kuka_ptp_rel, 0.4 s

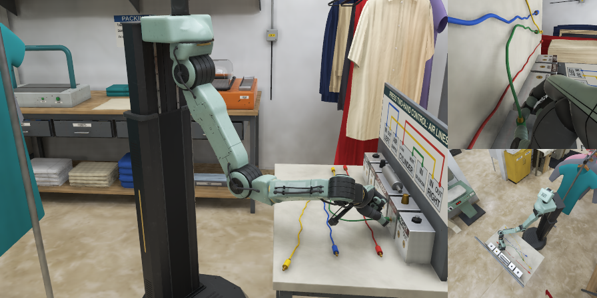R joints -4 26 81 57 -87 -133, 689 232 44, 63 46 -62, -59 81 0, 2, tips 23 40 129, 27 69 131, 8 54 76, -13 52 67. Torso joints 575. Base. Camera 1097 -962 707, -64 69 -34, 74 67 -2

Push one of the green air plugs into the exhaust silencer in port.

PTP_REL {A1 -0.17, A2 0.51, A3 -0.85, A4 -0.05, A5 0.31, A6 -0.18}
GRIP(0.0)
SET_thumb({thumb_x 0.7, thumb_y 2.2, thumb_z -1.1})
SET_index({index_x 1.2, index_y -2.1, index_z -1.9})
SET_middle({middle_x 0.0, middle_y 0.0, middle_z -1.1})
